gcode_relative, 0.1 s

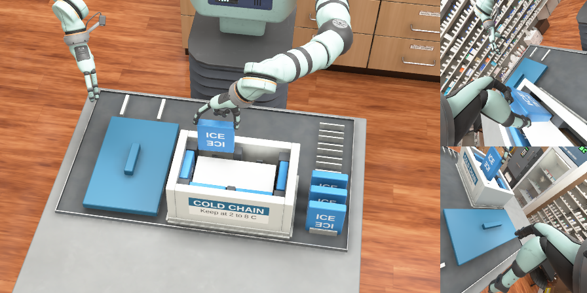R 454 -348 202, 0 0 -100, 90 43 0, 81, tips 13 -16 101, 17 93 103, 3 95 103. L 576 24 243, 5 6 -100, 11 99 6, 48, tips 13 -8 106, 16 -29 61, 2 -108 102. Base. Camera 1768 199 1579, -64 -10 -76, -15 99 0

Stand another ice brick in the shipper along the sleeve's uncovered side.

T2 G91 G1 X0.0 Y0.0 Z0.0 A0.0 B0.0 C0.0 S32.8
